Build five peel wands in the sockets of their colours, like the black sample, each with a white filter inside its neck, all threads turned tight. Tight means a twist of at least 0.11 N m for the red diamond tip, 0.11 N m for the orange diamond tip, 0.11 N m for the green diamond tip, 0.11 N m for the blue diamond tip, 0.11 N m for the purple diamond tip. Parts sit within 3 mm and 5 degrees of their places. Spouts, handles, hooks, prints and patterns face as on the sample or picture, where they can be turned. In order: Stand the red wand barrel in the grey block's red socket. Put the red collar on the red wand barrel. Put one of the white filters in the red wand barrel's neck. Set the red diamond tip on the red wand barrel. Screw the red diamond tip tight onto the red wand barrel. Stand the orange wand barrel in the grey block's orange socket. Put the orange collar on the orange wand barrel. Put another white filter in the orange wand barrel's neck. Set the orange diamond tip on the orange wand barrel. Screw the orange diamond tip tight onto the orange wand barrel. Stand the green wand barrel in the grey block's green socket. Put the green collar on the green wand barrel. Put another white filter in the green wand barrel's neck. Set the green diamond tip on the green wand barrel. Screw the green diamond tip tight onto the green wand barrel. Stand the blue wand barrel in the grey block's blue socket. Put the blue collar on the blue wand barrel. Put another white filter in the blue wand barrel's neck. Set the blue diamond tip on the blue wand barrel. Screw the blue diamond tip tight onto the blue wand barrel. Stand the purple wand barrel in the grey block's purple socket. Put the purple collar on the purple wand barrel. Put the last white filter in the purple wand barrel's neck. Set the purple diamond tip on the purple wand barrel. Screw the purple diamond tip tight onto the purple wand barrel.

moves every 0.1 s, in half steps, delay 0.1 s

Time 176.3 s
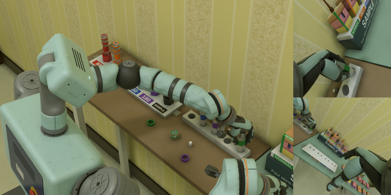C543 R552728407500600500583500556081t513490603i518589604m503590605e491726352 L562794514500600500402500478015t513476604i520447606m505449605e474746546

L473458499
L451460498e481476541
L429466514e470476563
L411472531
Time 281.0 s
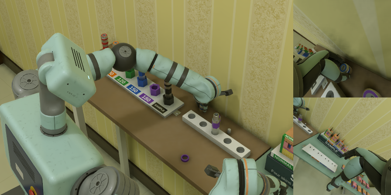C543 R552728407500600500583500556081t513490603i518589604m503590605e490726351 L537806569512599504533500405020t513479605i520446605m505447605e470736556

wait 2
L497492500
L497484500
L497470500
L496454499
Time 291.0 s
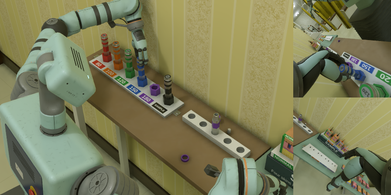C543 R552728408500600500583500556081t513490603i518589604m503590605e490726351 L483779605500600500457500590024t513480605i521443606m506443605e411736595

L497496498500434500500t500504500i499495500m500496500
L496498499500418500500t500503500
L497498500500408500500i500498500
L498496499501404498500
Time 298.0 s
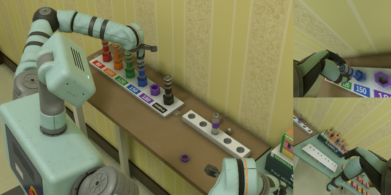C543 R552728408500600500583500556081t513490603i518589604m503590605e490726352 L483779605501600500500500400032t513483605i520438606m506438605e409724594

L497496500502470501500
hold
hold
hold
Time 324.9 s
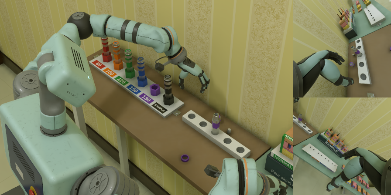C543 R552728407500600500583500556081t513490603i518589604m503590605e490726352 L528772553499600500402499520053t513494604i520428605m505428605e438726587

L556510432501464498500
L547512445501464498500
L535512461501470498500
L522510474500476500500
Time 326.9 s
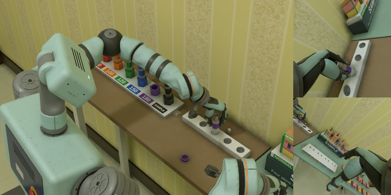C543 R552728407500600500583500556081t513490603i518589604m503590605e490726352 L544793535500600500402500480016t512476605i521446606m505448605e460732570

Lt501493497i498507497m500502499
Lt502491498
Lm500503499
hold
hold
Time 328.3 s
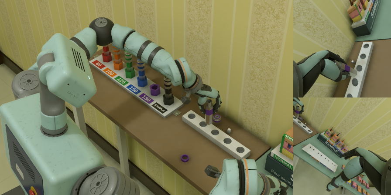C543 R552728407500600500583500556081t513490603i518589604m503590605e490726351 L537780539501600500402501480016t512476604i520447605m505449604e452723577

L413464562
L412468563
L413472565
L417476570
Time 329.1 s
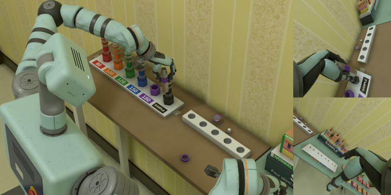C543 R552728407500600500583500556081t513490603i518589604m503590605e490726351 L504769566501600500402501480016t512476604i520447605m505449604e410717593

L459518584
L480534573e477508500
L499546557m500501500e502516504
L508546536e514518505
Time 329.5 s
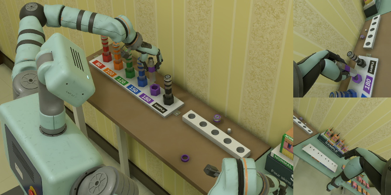C543 R552728407500600500583500556081t513490603i518589604m503590605e490726352 L493772584500600500402500480016t512476604i520447605m505449604e397719593

L507540518e514518505
L501526506500500500500
L498514499
L498506499
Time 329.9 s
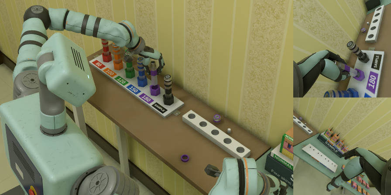C543 R552728408500600500583500556081t513490603i518589604m503590605e490726351 L494782592500600500402500480016t512476604i520447605m505448605e399722594

hold
hold
hold
L499500502500490500500
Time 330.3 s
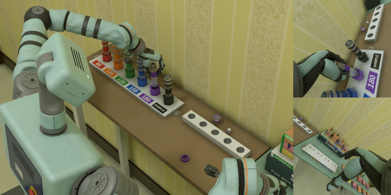C543 R552728408500600500583500556081t513490603i518589604m503590605e490726351 L495784592500600500402500480016t512476604i520447605m505448605e400723594

L499504502499482502500
L499504502498478503500
L499506502498480503500
L500510500499488502500
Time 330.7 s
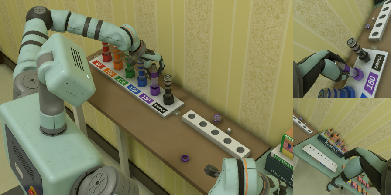C543 R552728407500600500583500556081t513490603i518589604m503590605e490726351 L495785592498600498405498468016t512476604i520447605m505448605e401723594

L498514499
L497518500
L497522500
L497522500
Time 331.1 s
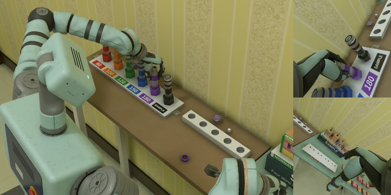C543 R552728407500600500583500556081t513490603i518589604m503590605e490726351 L495789592498600498407497465016t512476604i520447605m505448605e403724595

L498518499
L498510499
L498504499
hold
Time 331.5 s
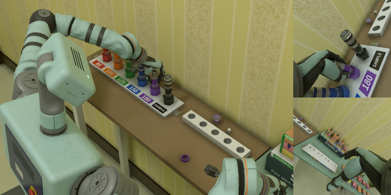C543 R552728408500600500583500556081t513490603i518589604m503590605e490726351 L495793592498600498407497465016t512476604i520447605m505448605e403727595

hold
hold
L497500500500498500500t501493498i500505499
L497500500500496500500t500498500i500502500m500501500
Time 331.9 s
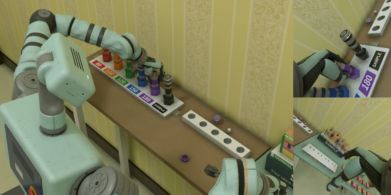C543 R552728407500600500583500556081t513490603i518589604m503590605e490726351 L495793592498600498407497464016t512476604i520447605m505448605e403727595

L497498500500496500500t500501500i500499500m500499500
Lt500502500i499499500m500498500
Lt500502500i499498500m500497500
Lt500502500i500497500m500497500
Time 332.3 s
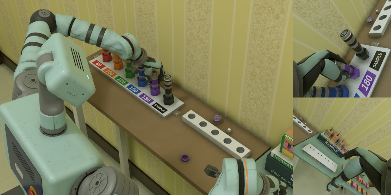C543 R552728407500600500583500556081t513490603i518589604m503590605e490726351 L495793592498600498407497463018t512478604i520445606m505448605e404727595

L498490499500502500500t500505500i500494500m500493500
L498482499500504500500t501510500i500489500m500488501
L498468499t501514500i500485500m500484501
L498454499
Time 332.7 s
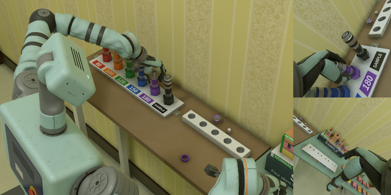C543 R552728407500600500583500556081t513490603i518589604m503590605e490726351 L495791592498600498407497464034t512484605i520437606m505438605e403726595

L499432492
L502418484
L508424466501500498500
L513440447
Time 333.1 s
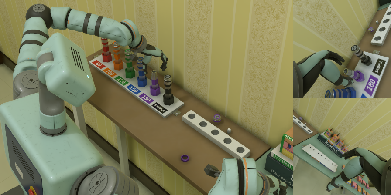C543 R552728407500600500583500556081t513490603i518589604m503590605e490726351 L496777590498600498407497464052t513493604i520428606m505429606e402721594

L520462425e535476494
L525482408
L526498399
L526508399
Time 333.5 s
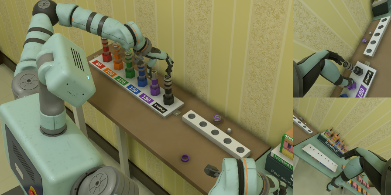C543 R552728407500600500583500556081t513490603i518589604m503590605e491726352 L500770572498600499407498464052t513494604i520428606m505429606e409716593

L526516399501500498500
L525522401
L524526403
L525530404
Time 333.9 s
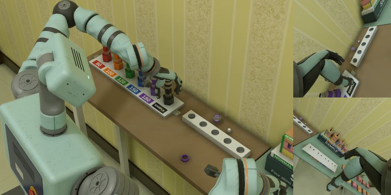C543 R552728407500600500583500556081t513490603i518589604m503590605e490726352 L507775550499600500407499464052t513494604i520428606m505429606e426716589

L525534404
L524536405
L522540409500502497500
L521542413
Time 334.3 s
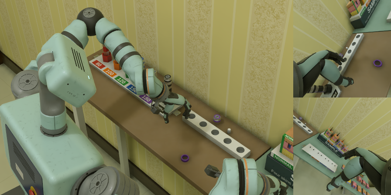C543 R552728407500600500583500556081t513490603i518589604m503590605e490726352 L513783529499600500407499464052t513494604i520428606m505429606e445718580

L518546423501500498500
L516548436
L509544459
L503536480
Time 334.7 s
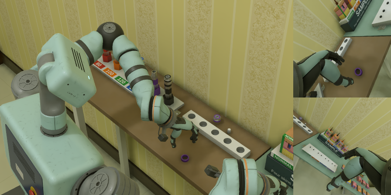C543 R552728407500600500583500556081t513490603i518589604m503590605e490726352 L517794513499600501407500464053t513494604i520428606m505429606e461724568

L498524493
L496514499
L497506500
hold
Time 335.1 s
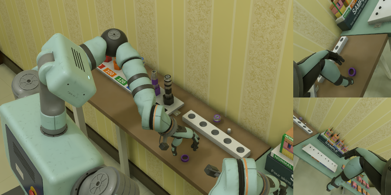C543 R552728407500600500583500556081t513490603i518589604m503590605e491726352 L517799511500600500407500464053t513494604i520428606m505429606e463729566

hold
hold
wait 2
L496496502
hold
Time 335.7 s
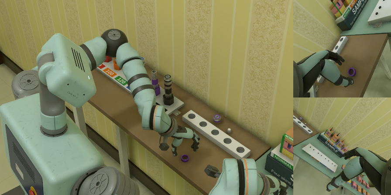C543 R552728407500600500583500556081t513490603i518589604m503590605e490726352 L517799511500600500407500464053t513494604i520428606m505429606e463729566

hold
hold
L497510500t500494500i500505500m500506500
L496524502t500488500i500510500m500512500
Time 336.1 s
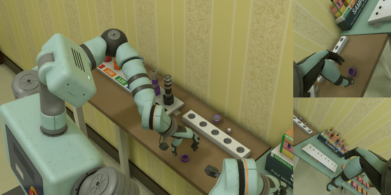C543 R552728407500600500583500556081t513490603i518589604m503590605e490726352 L517799512500600500407500464052t513494604i520428606m505429606e463729566

L496528502t500488500i500511500m500512500e503518500
L497528500498500499500t500489500i500512500m500513500e504518495
L498520499t500491500i500506500m500506500
L497512500t500497500i500507500m500505500
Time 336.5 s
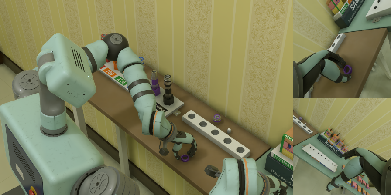C543 R552728407500600500583500556081t513490603i518589604m503590605e490726352 L517806512500600500407500464026t513481605i520441606m505443606e464733566

L497506500t500497500
Lt500498499i500503499m500503499
Lt500493498i499503498m500504498
Lt501492498i499503499
Lt501491498i499504499m500504499
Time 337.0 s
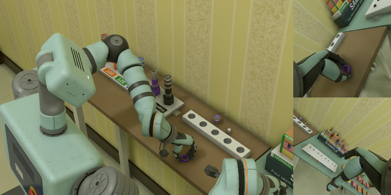C543 R552728407500600500583500556081t513490603i518589604m503590605e490726351 L517807512500600500407500464021t513479604i520444605m505446605e464735566

Lt501492498
hold
hold
L497492500
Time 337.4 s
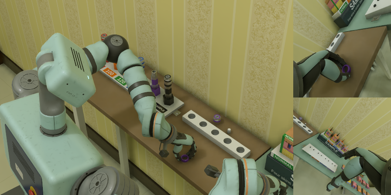C543 R552728407500600500583500556081t513490603i518589604m503590605e490726351 L517807512500600500407500464020t513478604i520444605m505446605e464735566

L495484504
L488476516
L479470531
L466462555
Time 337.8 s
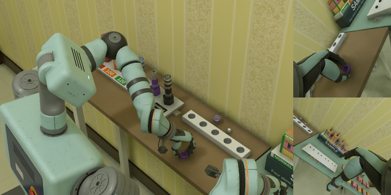C543 R552728407500600500583500556081t513490603i518589604m503590605e490726351 L516805513500600500407500464020t513478604i520444605m505446605e463733567

L456454572
L451452584
L451454588
L452454589
